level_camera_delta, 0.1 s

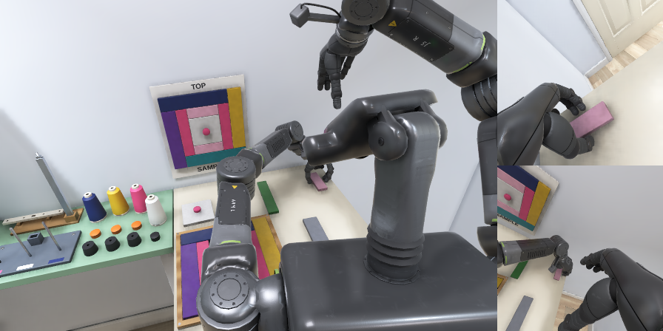R 163 227 619, 0 100 0, -3 0 100, 96, tips 15 -12 123, 21 106 124, 4 106 125, -13 107 122, -28 104 102. L 205 625 840, 0 100 0, -98 0 -21, 44, tips 15 -18 124, 24 -76 125, 6 -76 125, -10 -40 66, -22 -39 59. Base. Camera 640, -4 55 84, 100 7 0

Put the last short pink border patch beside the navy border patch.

R500500500500500500500 L499500500500500500501t500500500i500500500m500500500r500500500l500500500 B500500500
